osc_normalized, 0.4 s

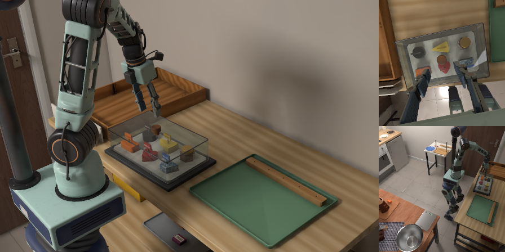R 387 165 214, 18 2 -98, 13 -99 0, 62. Base. Camera -410 -1037 947, 55 68 -49, 76 -65 -5

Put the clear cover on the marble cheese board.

[-0.030, -0.006, 0.056, 0.000, 0.000, 0.000, 0.10, 0.000, 0.000, 0.000]
